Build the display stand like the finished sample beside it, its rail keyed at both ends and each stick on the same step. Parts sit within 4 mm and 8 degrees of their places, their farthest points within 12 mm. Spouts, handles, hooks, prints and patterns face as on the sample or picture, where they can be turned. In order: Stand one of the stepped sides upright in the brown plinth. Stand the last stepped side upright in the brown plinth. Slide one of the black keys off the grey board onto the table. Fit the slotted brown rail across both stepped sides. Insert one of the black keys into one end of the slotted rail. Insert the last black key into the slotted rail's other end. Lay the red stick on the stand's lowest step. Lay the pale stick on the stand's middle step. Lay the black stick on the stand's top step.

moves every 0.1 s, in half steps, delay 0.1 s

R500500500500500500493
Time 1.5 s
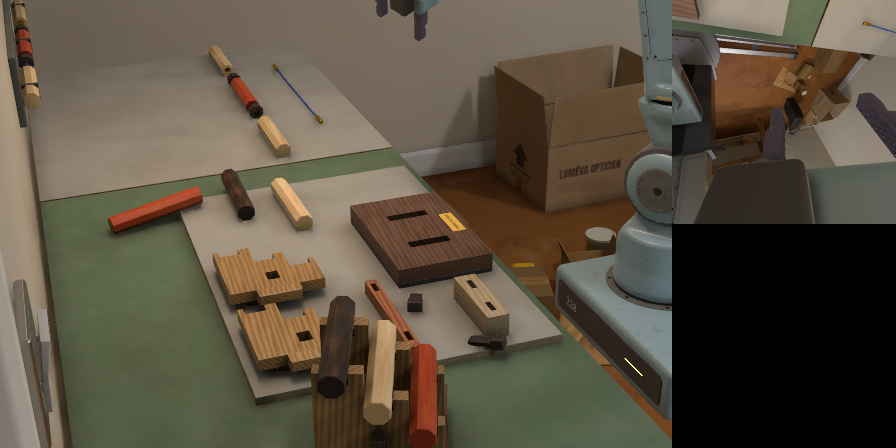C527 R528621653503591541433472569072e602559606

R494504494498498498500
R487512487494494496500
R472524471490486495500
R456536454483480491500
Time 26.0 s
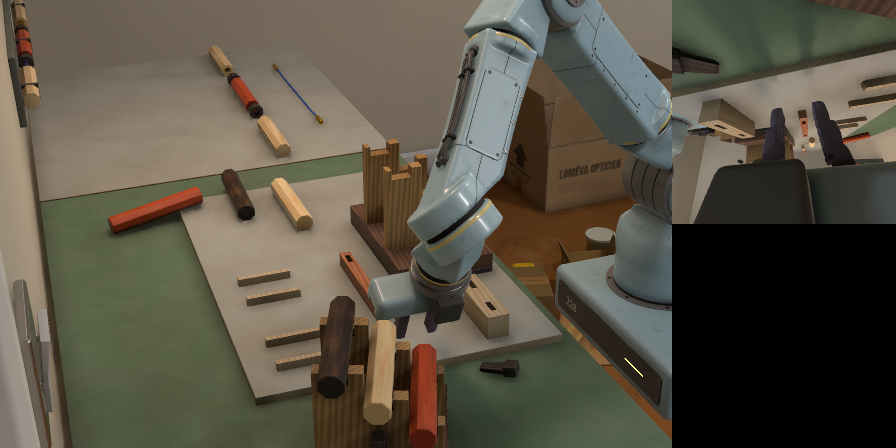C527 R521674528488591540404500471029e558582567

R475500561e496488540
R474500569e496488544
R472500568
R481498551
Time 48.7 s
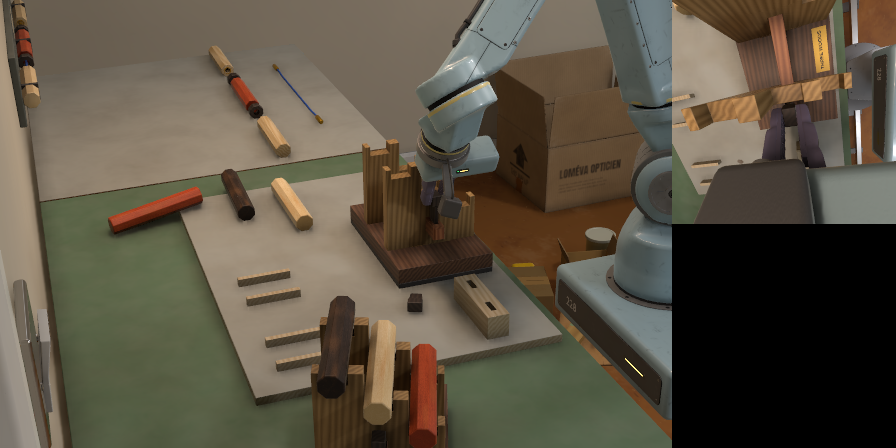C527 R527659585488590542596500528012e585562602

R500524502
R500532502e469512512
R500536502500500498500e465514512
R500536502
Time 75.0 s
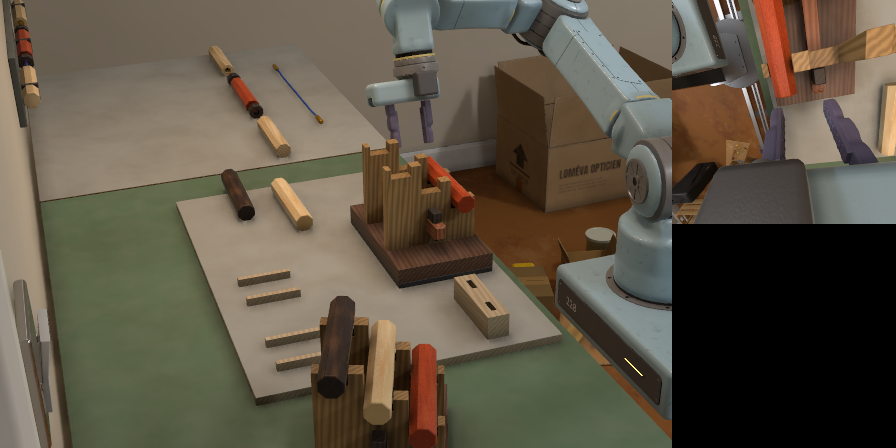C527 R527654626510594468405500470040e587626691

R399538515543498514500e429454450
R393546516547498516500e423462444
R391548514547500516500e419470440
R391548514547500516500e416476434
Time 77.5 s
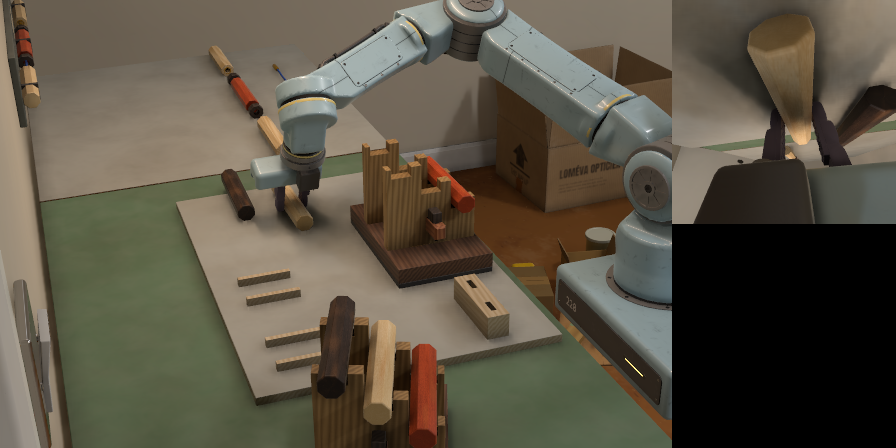C527 R479683636489594532405500469026e550620666

R500500500
R500492500
R500480500
R502462500
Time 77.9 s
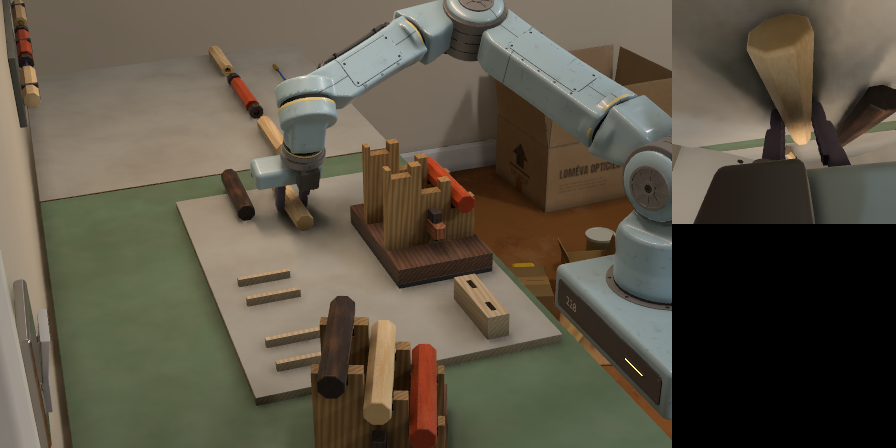C527 R479683636489594532405500469026e550619666

R502444500e511468489
R502420498e515456483
R506402496e521444479
R514390491e527436475
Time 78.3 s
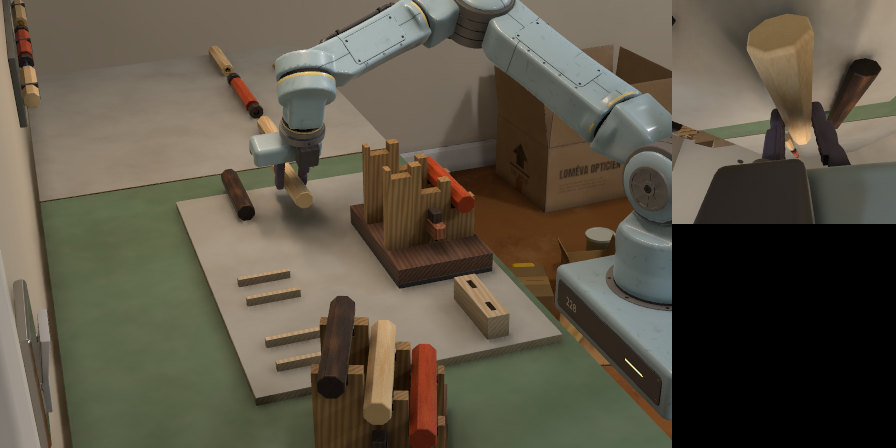C527 R480671636489594532405500469026e553612663

R519386487500502500500e530432468
R529388478e534432466
R539390474e540432468
R550398467e546434469
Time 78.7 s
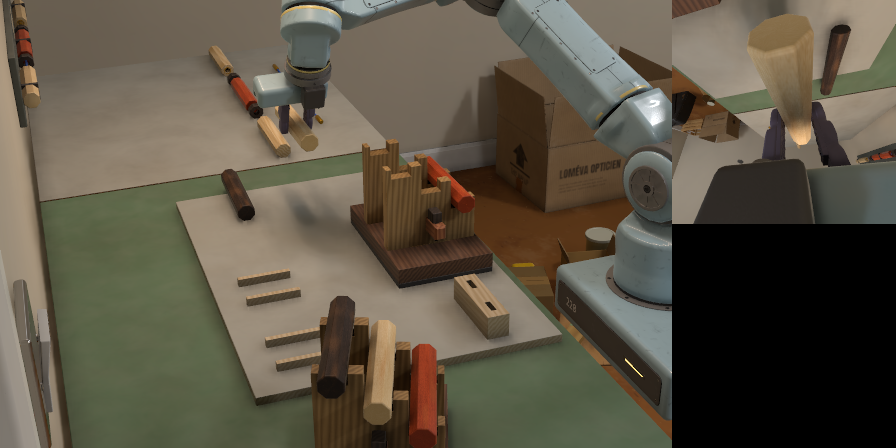C527 R484646633489594532405500469026e560598657

R560406459e550438469
R572418452e555444471
R579432448e557450475
R585454443e555460483
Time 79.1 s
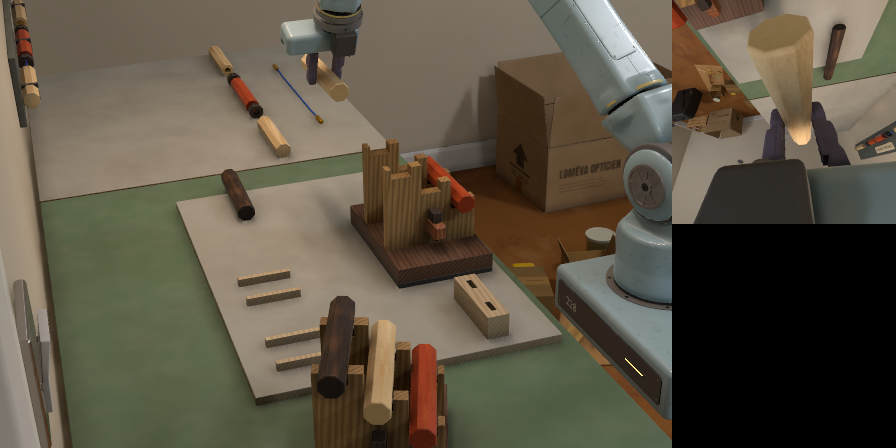C527 R497625624489594532405500469026e571584651

R589478439500502498500e548472491
R589512439e532490506
R581542446500502500500e513506519
R568574456e490524531
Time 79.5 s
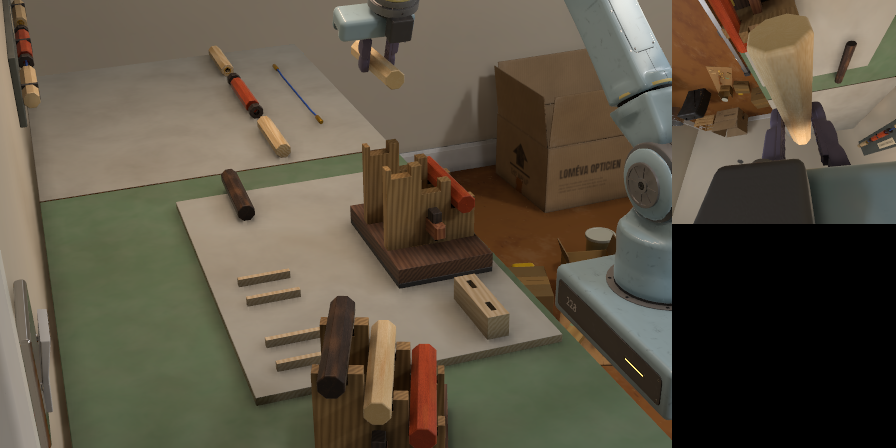C527 R516620611490594533405500470026e581578649

R552596465e468538534
R533602478e456546530
R519594487e453546527
R510570493
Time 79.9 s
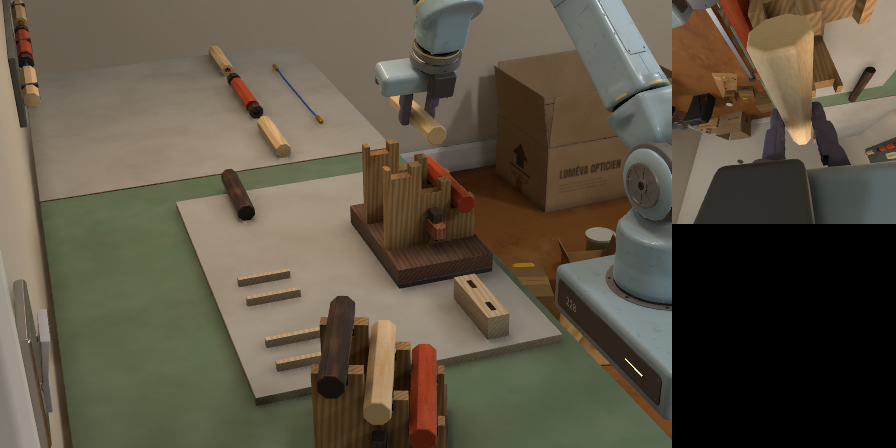C527 R528639604489594533404500471026e576585656

R504546496
R502522498
hold
hold
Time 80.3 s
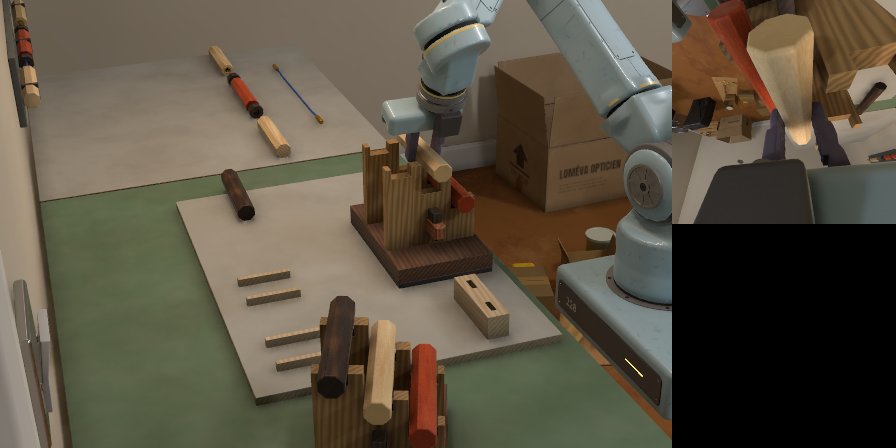C527 R529650603490594533404500471026e571590658

hold
R498502500
R494506500
R492512498500502498500
R492518498
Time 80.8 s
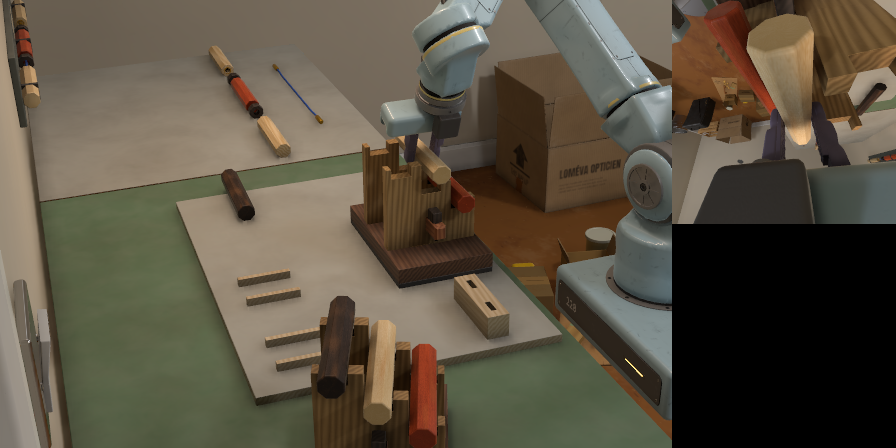C527 R529650603490594533404500471026e570590658

R494520498
R496518500
R498514500
R500508500500498500514
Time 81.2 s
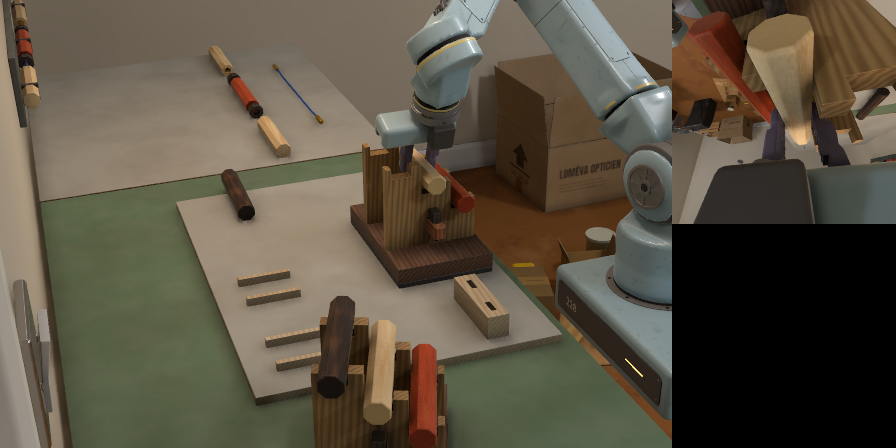C527 R527654602491594533404501471026e567592658

R500504500
hold
hold
R500498500
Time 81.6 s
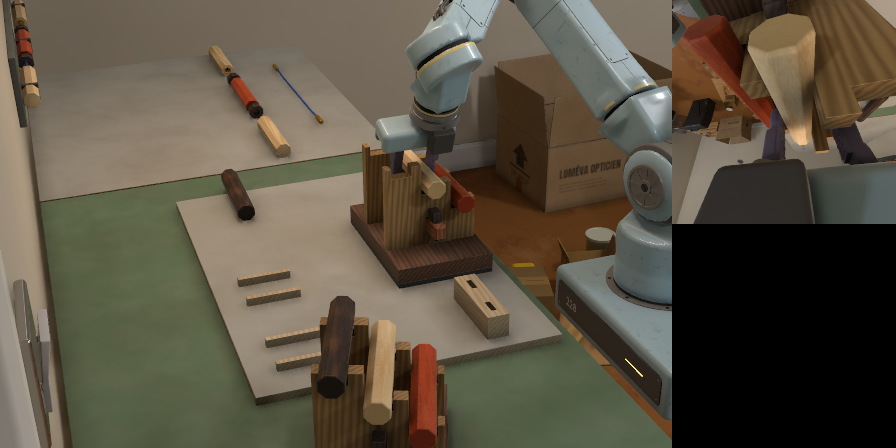C527 R527656602490594533404501471040e567593658

R506492498e500502504
R510484497500502500500
R506472494498504502500
R498460492498510504500
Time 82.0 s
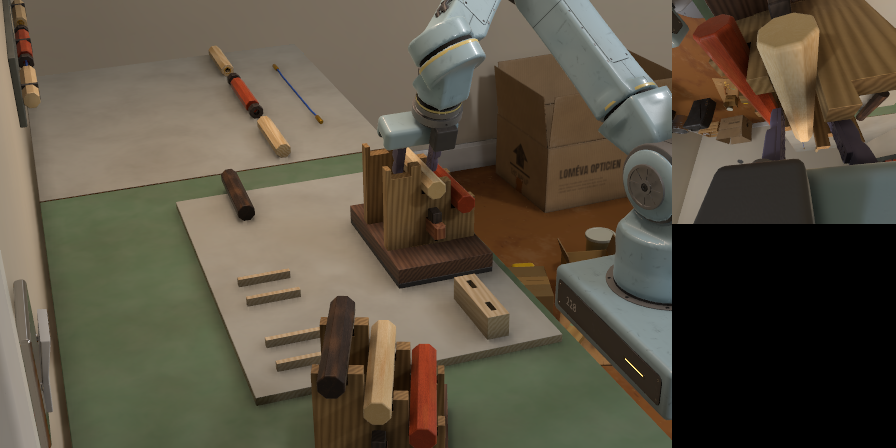C527 R528654602491594533404501471040e567592658

R480454499499526510500
R462458510497546516500e507484486
R441470525495566522500e496496492
R426480538493580528500e488502493
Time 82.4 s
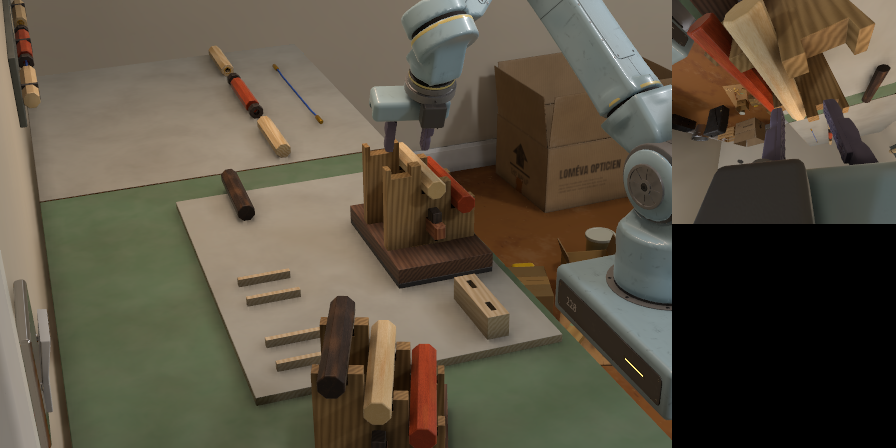C527 R524645602490594533401493491040e570588655

R416486543494588532500e480508495
R416494545494588534500e472516495
R416502545494588534500e468522496
R416508545494590534500e462528496
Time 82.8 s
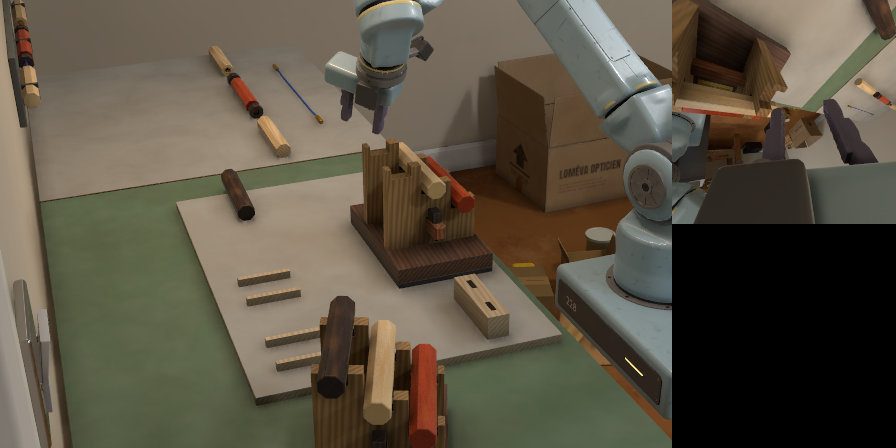C527 R507642611490593535419472551040e566590654

R414516545494592536500e454536498
R414524545492592536500e452544501
R416534543492588536500e450550501
R418542542494586536500e448556501
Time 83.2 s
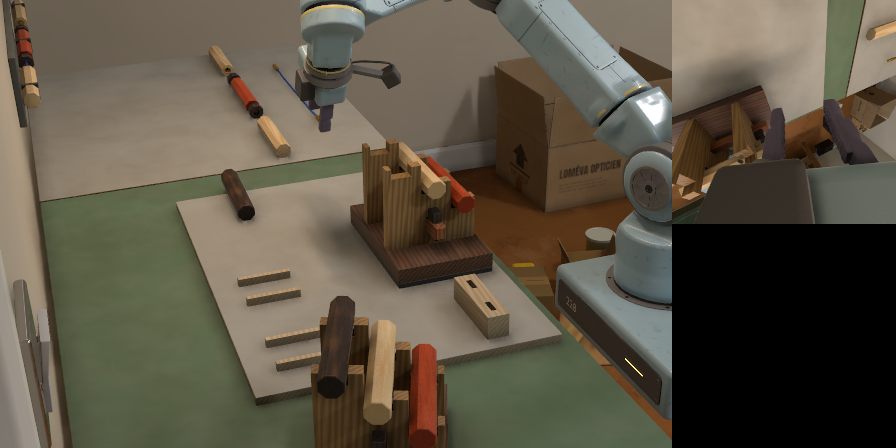C527 R489645621490593536480462590040e556598654

R416552543494590538500e444564499
R414560545492590538500e444570497
R418564542492588538500e446574495
R420566542492586538500e447578491
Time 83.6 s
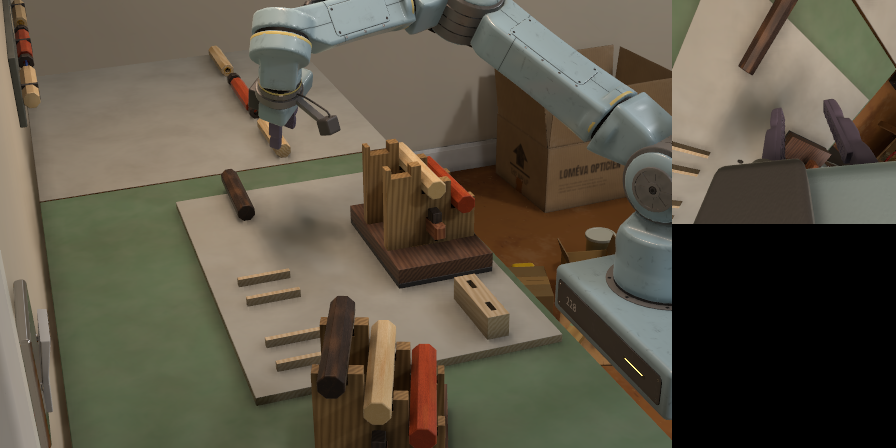C527 R470655630490592538550471582040e545611653

R428564538494576534500e453574486
R438556533496566530500e459566484
R455540522495546522500
R473524513497528514500
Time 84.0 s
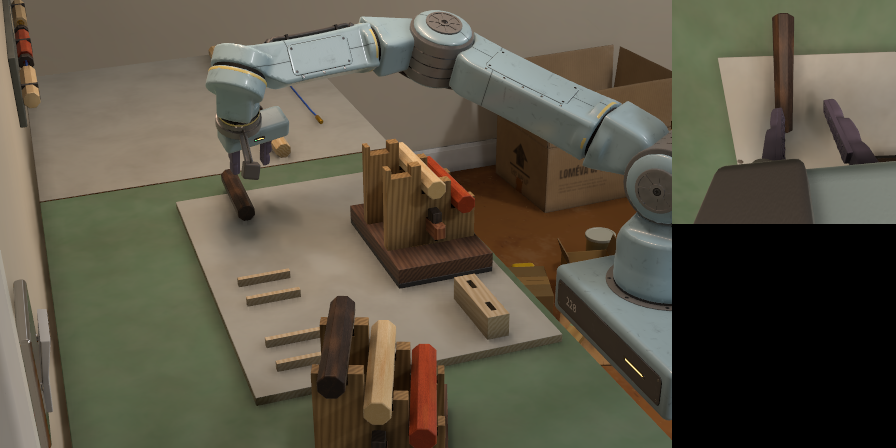C527 R454669638490591541592493539040e534627650

R486510507498514508500
hold
hold
hold
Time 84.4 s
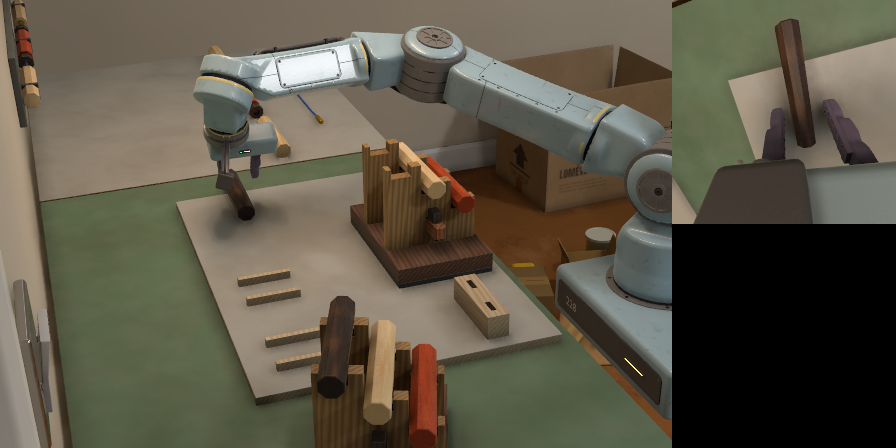C527 R450672640489591541596500526040e532631649

R500508502
R500516504
R499528510
R497534514
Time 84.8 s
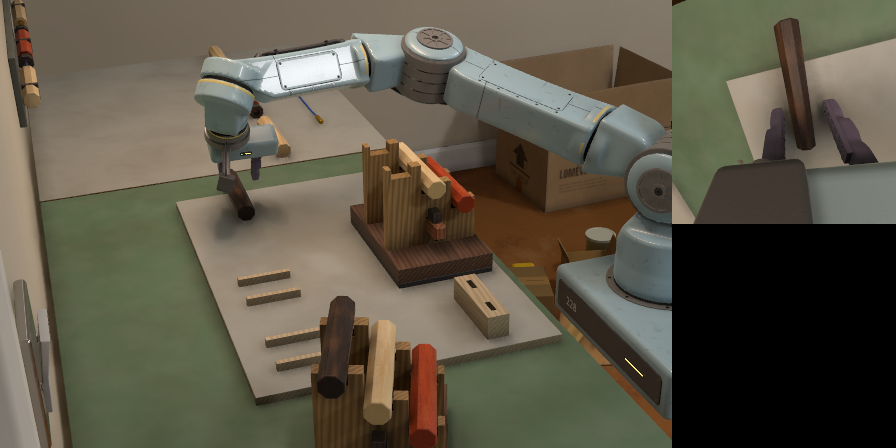C527 R451674641489591540596500527040e532632650

R499538516
R501534514
R501522512
R500512506500500500460
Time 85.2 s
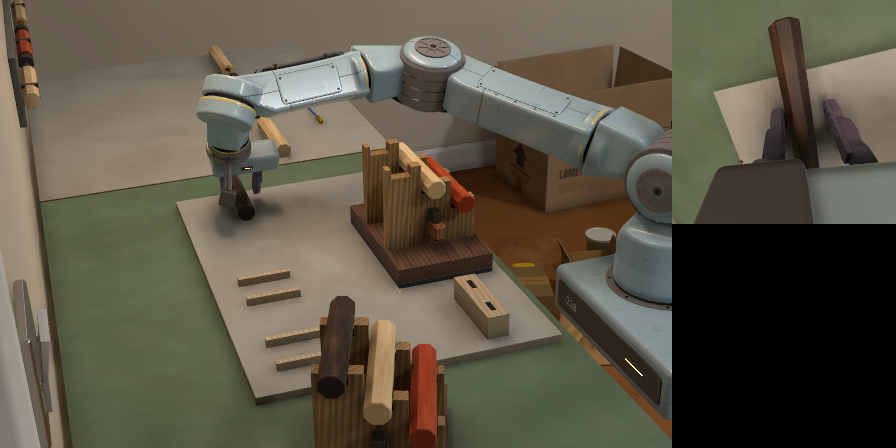C527 R450682644489591540596500527040e532636652

hold
hold
R500500502
hold
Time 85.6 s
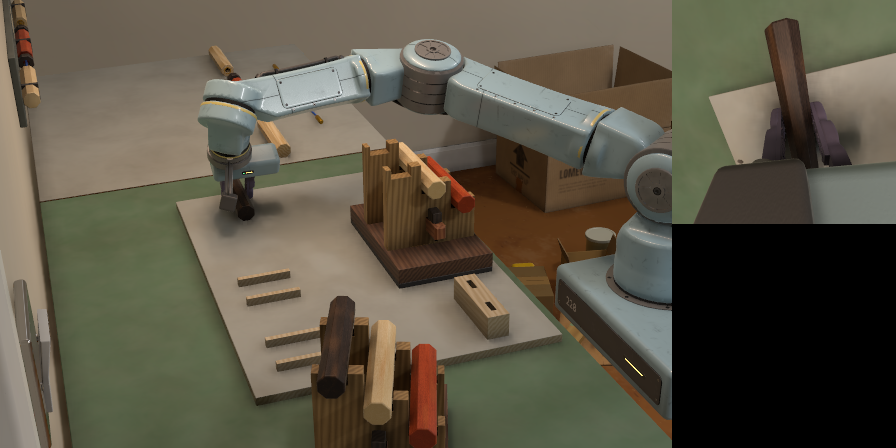C527 R450683645489591540596500527026e532637653

hold
R500498500
R502490498
R506478494e502490500
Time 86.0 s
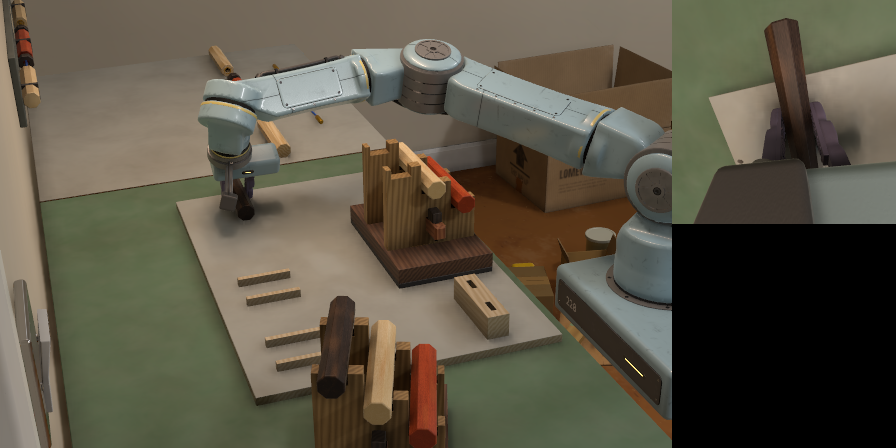C527 R450683645489591540596500527026e532637653

R519458485e508476504
R533440474e516456505
R548420461e524438505
R560416453e530432504
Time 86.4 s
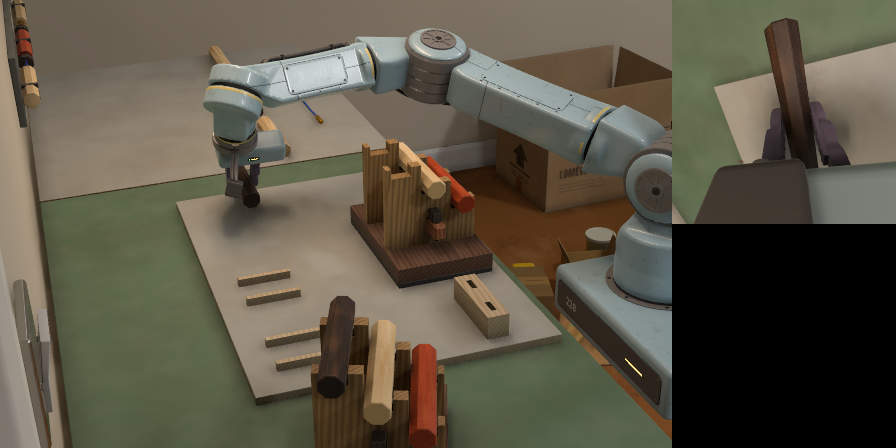C527 R454675642488591541596500527026e535631654

R567416448e532432502
R571418444
R575422438500498498500
R581430434
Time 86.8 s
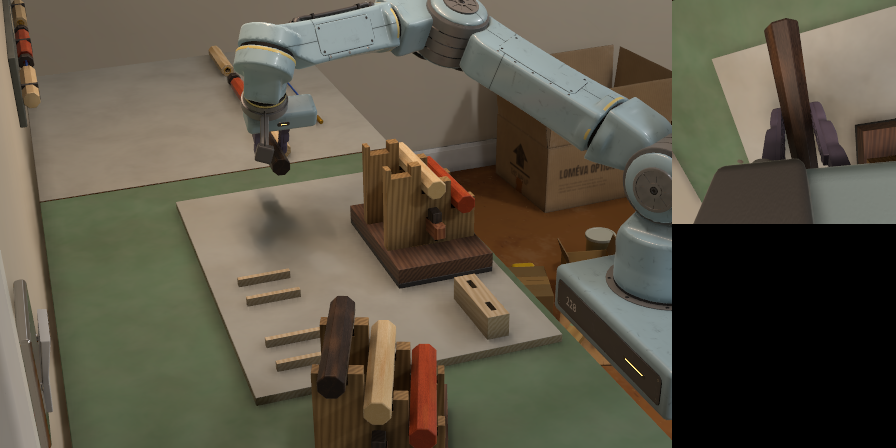C527 R468657631488591541596500527026e542617655

R584442431e532450496
R590452429e528460497
R592468425e522468495
R592482425
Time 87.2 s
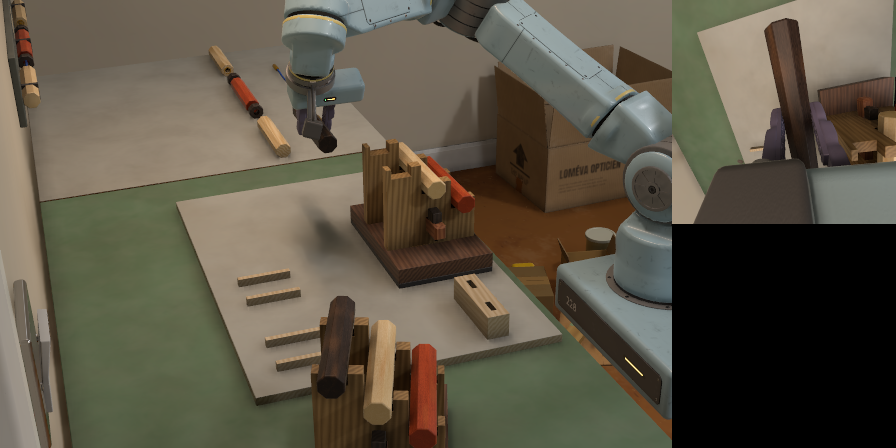C527 R487643616488591541596500528026e549605653

R590494429500498500500
R581502438
R558504453e503488488
R536504468e501490490
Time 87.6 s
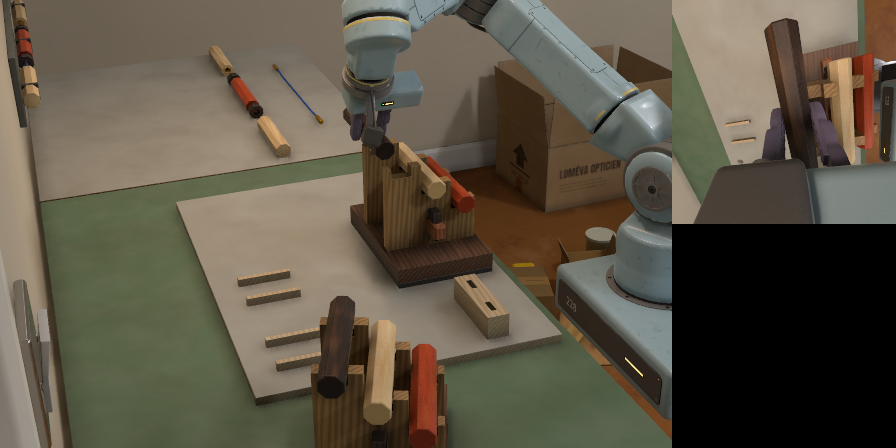C527 R506641601487590541596500529026e551601652

R517502485e500496496
Re498500500
hold
hold
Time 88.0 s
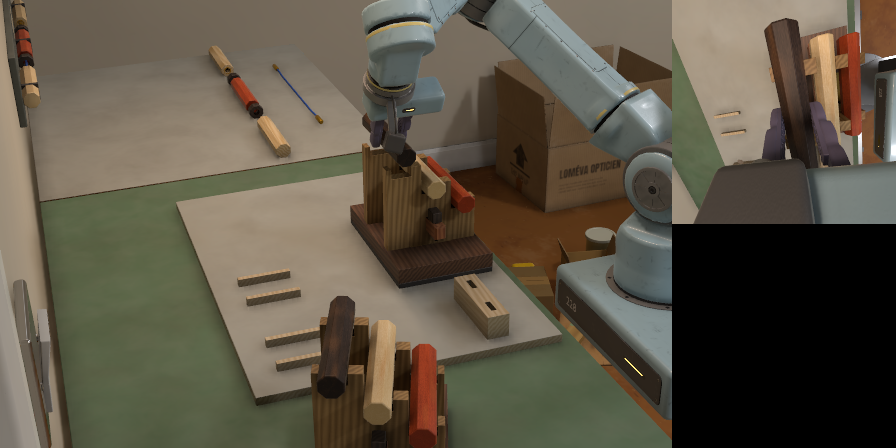C527 R510642597488590541596500529026e551599650

R500508498
R500514498500498498500
R500522498
R500526498
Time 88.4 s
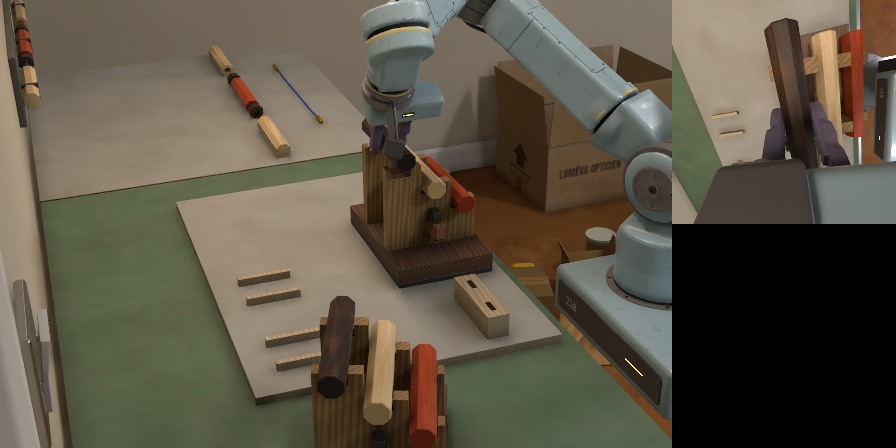C527 R510644597488591541596499529026e551600650

R500522498
R500514500502500500514
hold
R500502500500500500500
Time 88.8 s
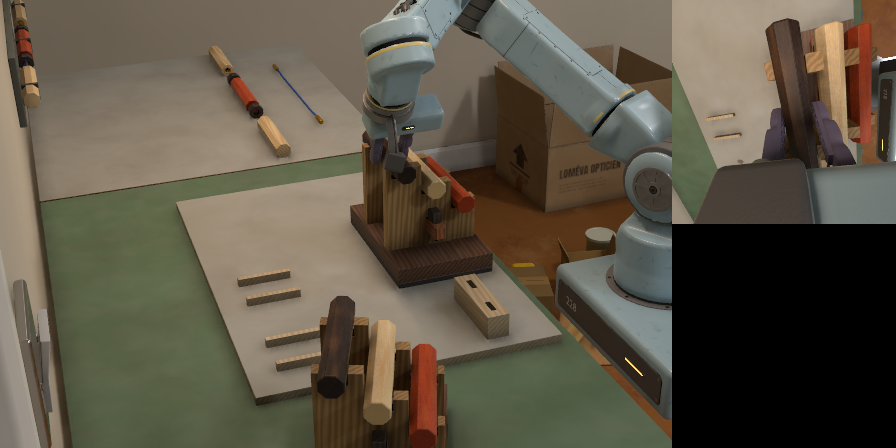C527 R510648597488590541596499530033e549603651

hold
R500498500
R496492496
R493484490
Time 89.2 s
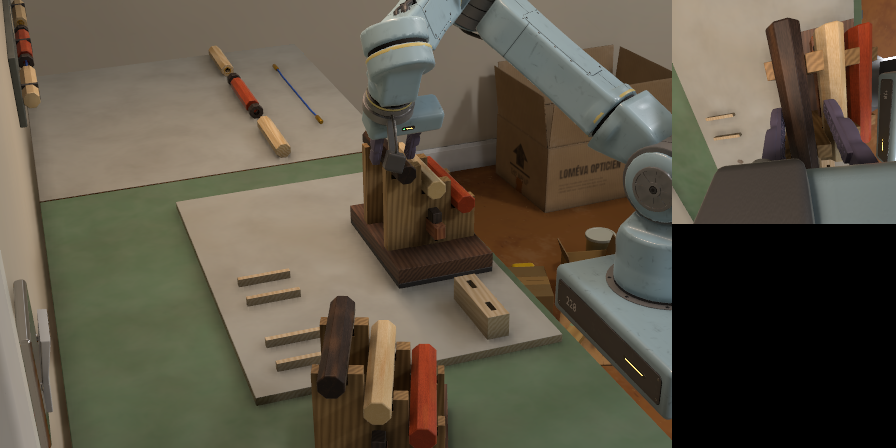C527 R510648597488590541596499530040e549603651

R497466482
R503448480500500500532
R507428478
R507420478e528450464
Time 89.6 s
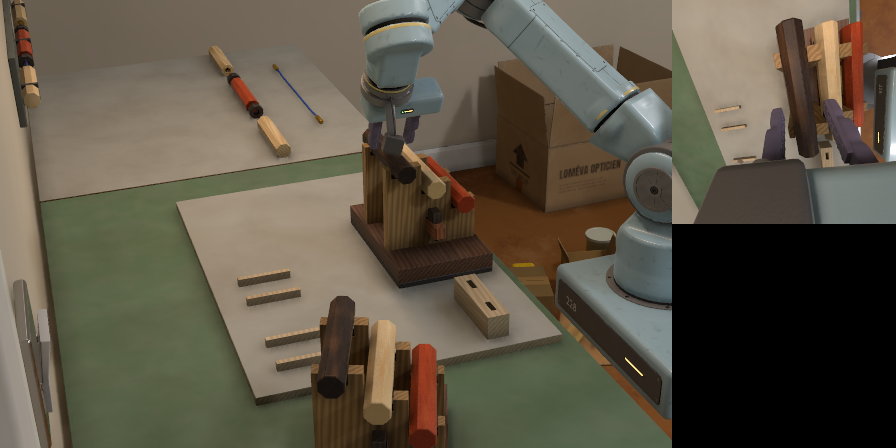C527 R510639593488590541596499530043e550598646

R507418480e534446464
R503424486e546440462
R504442492
R502466496
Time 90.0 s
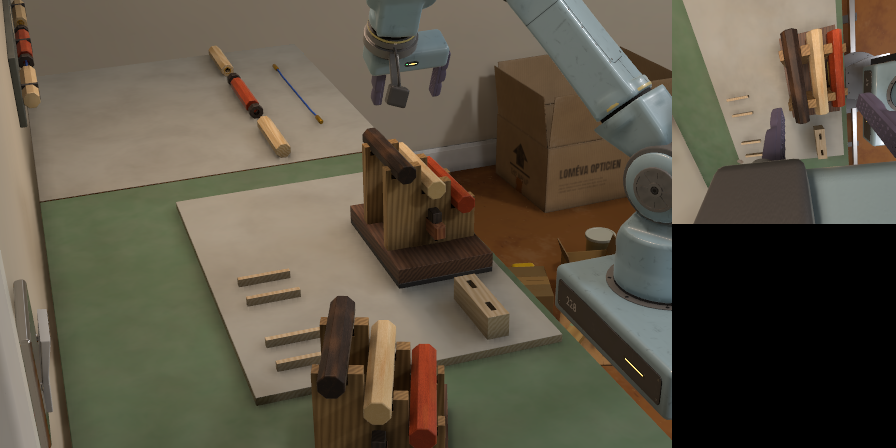C527 R511622589488590541596499530072e558585638

R500484498
hold
hold
hold
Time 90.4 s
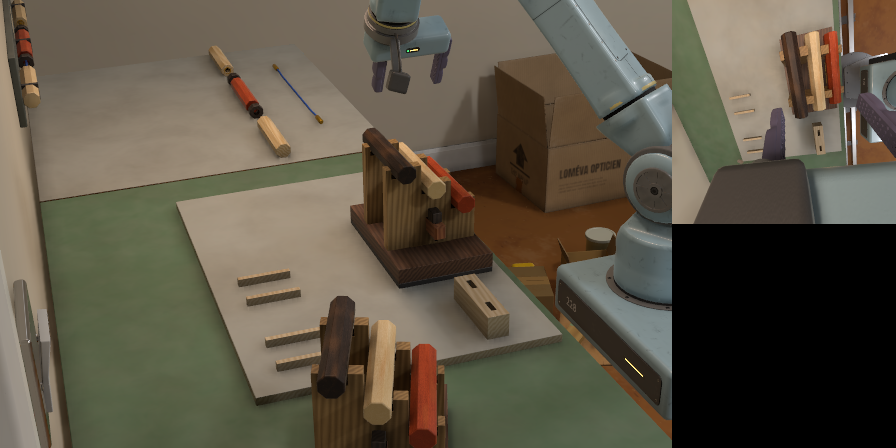C527 R511619589488590541596499529072e561582636

hold
hold
hold
hold
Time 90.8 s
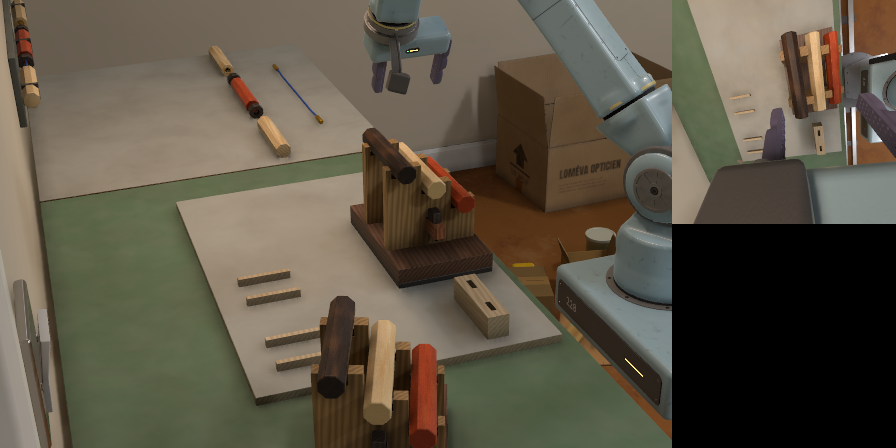C527 R511619589488590541596499529072e561582636

hold
hold
hold
hold
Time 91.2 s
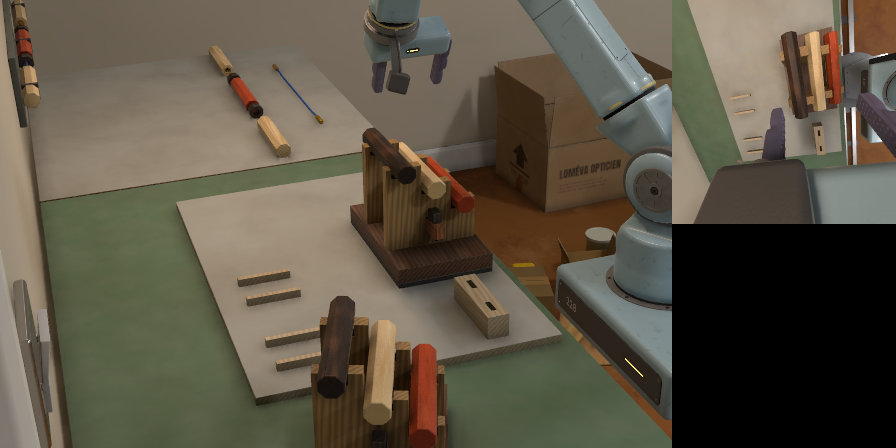C527 R511619589488590541596499529072e561582636

done
